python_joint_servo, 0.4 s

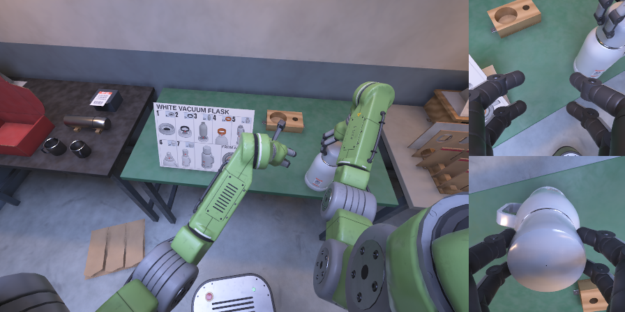R joints 30 11 48 56 117 151 22, 500 -444 223, 1 -1 -100, 43 90 -1, 60, tips 19 -38 146, 18 37 145, -18 39 145, -18 -39 146. L joints -45 -16 72 59 155 87 -115, 486 -206 291, 49 -48 -73, -70 -71 0, 46, tips 18 31 147, 18 -31 147, -18 -31 147, -18 31 147. Torso joints 831. Base. Camera 97 -7 847, 57 -8 -82, -14 -99 0
right.servo_j([0.528, 0.195, 0.832, 0.980, 2.036, 2.643, 0.380])
right.gripper.move(0.060)
right.move_thumb(0.019, -0.038, 0.146)
right.move_index(0.018, 0.037, 0.145)
right.move_middle(-0.018, 0.039, 0.145)
right.move_ring(-0.018, -0.039, 0.146)
left.servo_j([-0.782, -0.274, 1.262, 1.034, 2.700, 1.512, -2.008])
left.gripper.move(0.046)
left.move_thumb(0.018, 0.031, 0.147)
left.move_index(0.018, -0.031, 0.147)
left.move_middle(-0.018, -0.031, 0.147)
left.move_ring(-0.018, 0.031, 0.147)
torso.move(0.831)
base.move(0.000, 0.000, 0.000)

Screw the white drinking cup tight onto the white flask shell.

right.servo_j([0.530, 0.284, 0.581, 1.152, 1.980, 2.710, 1.188])
right.gripper.move(0.044)
right.move_thumb(0.018, -0.007, 0.137)
right.move_index(0.021, -0.006, 0.130)
right.move_middle(-0.016, -0.006, 0.129)
right.move_ring(-0.015, 0.005, 0.131)
left.servo_j([-0.782, -0.257, 1.257, 1.020, 2.700, 1.513, -2.009])
left.gripper.move(0.045)
torso.move(0.830)
